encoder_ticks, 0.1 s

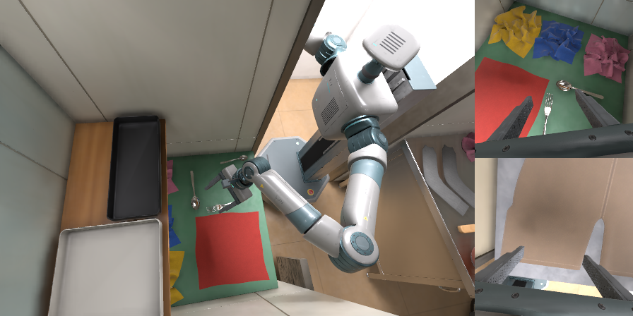R joints 93 51 -83 124 96 -96 74, 492 -239 930, 0 0 -100, 0 -100 0, 128. L joints 115 56 -115 118 71 -72 93, 649 338 953, 48 10 -87, 44 -89 14, 93. Torso joints 616. Base. Camera 697 551 1850, -16 -38 -91, -98 14 12
3103,2627,1100,3464,3144,952,2890,128,3354,2683,743,3386,2858,1234,3111,93,616,0,0,2048

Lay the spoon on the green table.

3103,2628,1100,3464,3144,952,2889,128,3328,2637,758,3334,2899,1213,3210,86,616,0,0,2048
